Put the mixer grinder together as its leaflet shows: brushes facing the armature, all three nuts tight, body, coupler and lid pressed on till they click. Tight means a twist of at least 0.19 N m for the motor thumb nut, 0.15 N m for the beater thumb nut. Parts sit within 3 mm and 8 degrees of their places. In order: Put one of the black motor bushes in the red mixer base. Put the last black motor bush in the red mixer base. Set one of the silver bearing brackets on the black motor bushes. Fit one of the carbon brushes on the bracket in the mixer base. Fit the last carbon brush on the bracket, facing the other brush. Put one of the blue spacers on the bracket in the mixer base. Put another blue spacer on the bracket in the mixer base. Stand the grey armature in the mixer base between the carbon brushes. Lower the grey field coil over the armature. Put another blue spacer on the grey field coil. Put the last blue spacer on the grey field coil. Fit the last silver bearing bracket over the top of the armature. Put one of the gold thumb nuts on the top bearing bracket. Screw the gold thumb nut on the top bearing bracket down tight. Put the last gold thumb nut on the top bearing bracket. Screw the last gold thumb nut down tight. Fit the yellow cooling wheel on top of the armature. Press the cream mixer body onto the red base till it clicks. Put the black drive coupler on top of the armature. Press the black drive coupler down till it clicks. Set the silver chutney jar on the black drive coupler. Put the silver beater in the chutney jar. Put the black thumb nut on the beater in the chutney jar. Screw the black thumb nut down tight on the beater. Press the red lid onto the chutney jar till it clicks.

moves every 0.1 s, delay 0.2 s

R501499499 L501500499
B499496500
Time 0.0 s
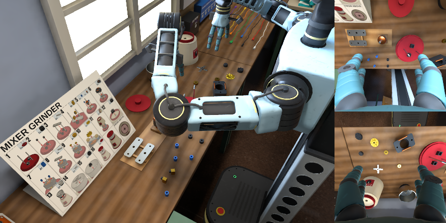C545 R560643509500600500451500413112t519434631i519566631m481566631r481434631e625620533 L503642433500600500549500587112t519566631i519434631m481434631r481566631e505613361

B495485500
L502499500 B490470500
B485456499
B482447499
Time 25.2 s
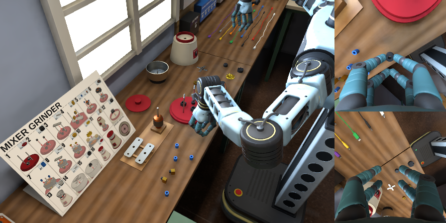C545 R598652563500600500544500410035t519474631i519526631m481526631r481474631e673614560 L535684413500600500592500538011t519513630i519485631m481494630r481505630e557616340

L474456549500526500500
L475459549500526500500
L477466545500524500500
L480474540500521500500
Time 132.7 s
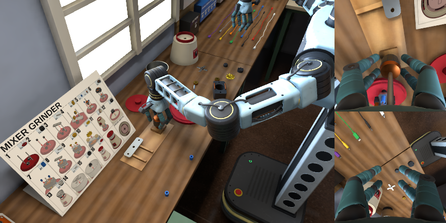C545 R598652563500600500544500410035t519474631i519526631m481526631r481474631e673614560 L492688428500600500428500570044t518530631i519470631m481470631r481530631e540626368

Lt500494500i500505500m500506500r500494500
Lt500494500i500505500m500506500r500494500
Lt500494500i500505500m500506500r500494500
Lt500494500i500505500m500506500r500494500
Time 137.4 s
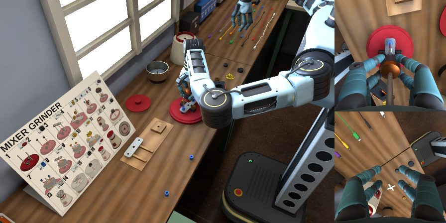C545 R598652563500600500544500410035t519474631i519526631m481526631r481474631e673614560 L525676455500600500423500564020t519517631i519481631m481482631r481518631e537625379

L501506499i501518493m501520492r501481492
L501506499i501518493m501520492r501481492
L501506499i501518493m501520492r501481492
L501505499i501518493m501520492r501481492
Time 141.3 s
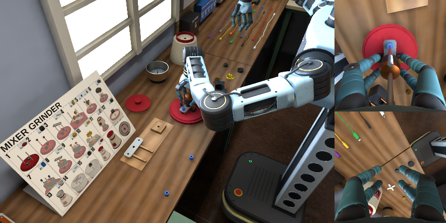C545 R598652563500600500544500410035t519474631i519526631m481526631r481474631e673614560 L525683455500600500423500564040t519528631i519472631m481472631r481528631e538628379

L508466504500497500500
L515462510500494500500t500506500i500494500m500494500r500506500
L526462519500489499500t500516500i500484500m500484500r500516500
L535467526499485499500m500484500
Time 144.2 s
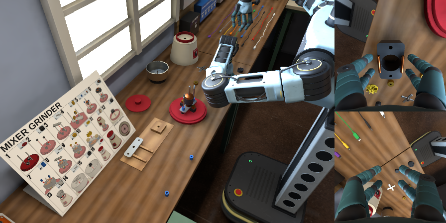C545 R598652563500600500544500410035t519474631i519526631m481526631r481474631e673614560 L566690486500600500400500508071t519544631i519456631m481456631r481544631e545637412

L500503499
hold
hold
Lt500495500i500505500m500505500r500495500
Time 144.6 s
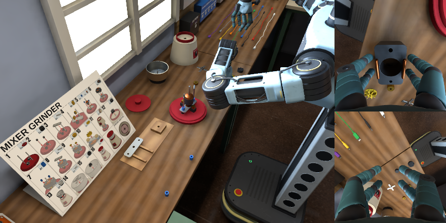C545 R598652563500600500544500410035t519474631i519526631m481526631r481474631e673614560 L565694486500600500400500508071t519544631i519456631m481456631r481544631e545638412

hold
Lt500495500i500505500m500505500r500495500
Lt500495500i500505500m500505500r500495500
Lt500495500i500505500m500505500r500495500
Lt500495500i500505500m500505500r500495500
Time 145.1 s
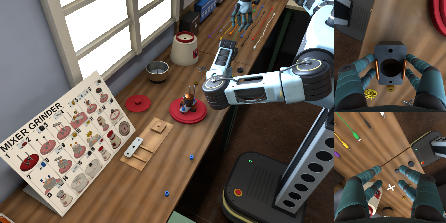C545 R598652563500600500544500410035t519474631i519526631m481526631r481474631e673614560 L565694486500600500400500508063t519539631i519460631m481460631r481540631e545638412

Lt500495500i500505500m500505500r500495500
Lt500501500i500501500m500505500r500501500
Lt500494499i500510499m500510499r500490499
Lt500481496i500529493m500528493r500471493
Lt500469490i500544482m500543482r500455482
Lt500467488i500547478m500547478r500452478
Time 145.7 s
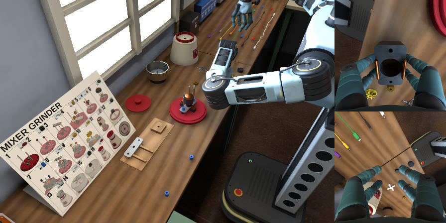C545 R598652563500600500544500410035t519474631i519526631m481526631r481474631e673614560 L565694486500600500400500508054t519535631i519465631m481466631r481536631e545638412

hold
L501499499t500468489
Li500547478
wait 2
L501497499
L501494499
L500486498500501501500
L497476496500502501500
L491464491500504501500
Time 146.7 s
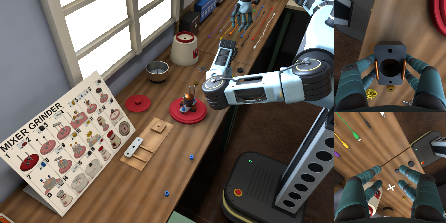C545 R598652563500600500544500410035t519474631i519526631m481526631r481474631e673614560 L565694486500600500400500508051t519533630i519466631m481467631r481534631e545638412

L484453486500507500500
L476446480500510500500
L470441475500513500500
L466441472500515500500
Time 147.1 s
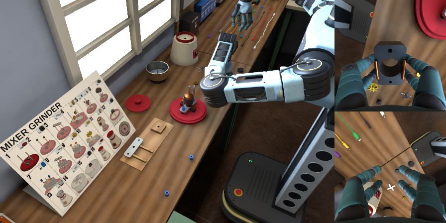C545 R598652563500600500544500410035t519474631i519526631m481526631r481474631e673614560 L562683484500600500401500513051t519533630i519466631m481467631r481534631e543634410

L463441469500516500500e484462470
L461445467499518500500e486460467
L458449465499519500500e489461466
L455457463499520500500e493464463
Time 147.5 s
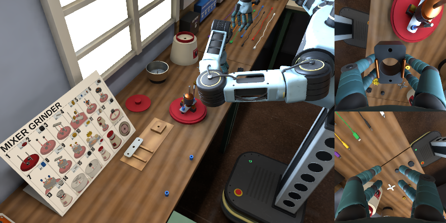C545 R598652563500600500544500410035t519474631i519526631m481526631r481474631e673614560 L552666475500600500404500528051t519533630i519466631m481467631r481534631e538626402

L452466461500521500500e496470460
L452476461500521500500
L456484464500519500500
L466490471500515500500
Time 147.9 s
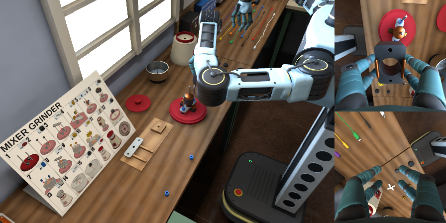C545 R598652563500600500544500410036t519474631i519526631m481526631r481474631e673613560 L537653464500600500413500549051t519533630i519466631m481467631r481534631e535614390

L476493479500510501500
L487495488500506501500
hold
L499497498
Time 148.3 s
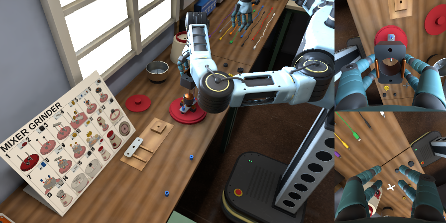C545 R598652563500600500544500410036t519474631i519526631m481526631r481474631e673614560 L526651455500600500422500562051t519533630i519466631m481467631r481534631e535611381

hold
hold
L501499499
L501500499
L501504499
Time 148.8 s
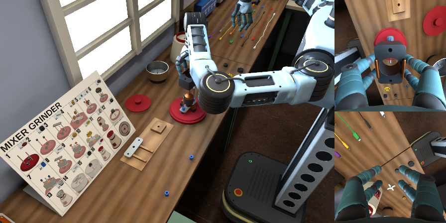C545 R598652563500600500544500410036t519474631i519526631m481526631r481474631e673614560 L525651455500600500423500564051t519533630i519466631m481467631r481534631e535611380

L501507499
L501510499
L501511499
L501509499
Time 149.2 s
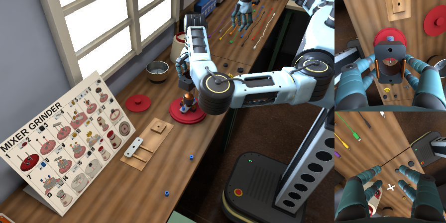C545 R598652563500600500544500410036t519474631i519526631m481526631r481474631e673614560 L525653455500600500423500564051t519533630i519466631m481467631r481534631e535612380

L501506499
L501503499
hold
hold
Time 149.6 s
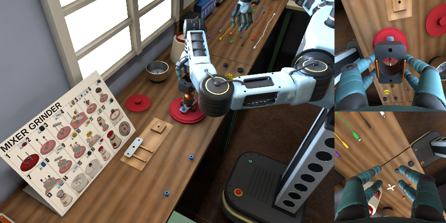C545 R598652563500600500544500410036t519474631i519526631m481526631r481474631e673614560 L525657455500600500423500564051t519533630i519466631m481467631r481534631e536613380

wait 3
L502498499
L502500499
L502502499
L501504499
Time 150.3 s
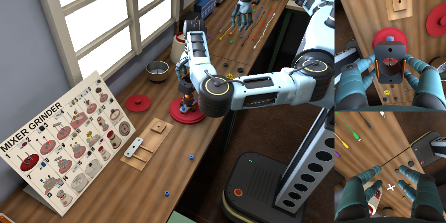C545 R598652563500600500544500410036t519474631i519526631m481526631r481474631e673614560 L525658455500600500423500564051t519533630i519466631m481467631r481534631e536614379

L501505499
L501505499
L501504499
L501504499
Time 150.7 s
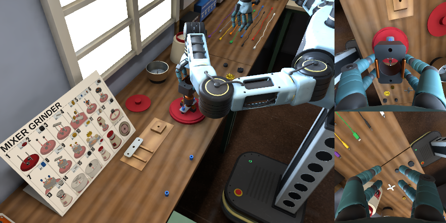C545 R598652563500600500544500410036t519474631i519526631m481526631r481474631e673614560 L525660455500600500423500564051t519533630i519466631m481467631r481534631e536615379

L501504499
L501505499
L501505499
L501505499
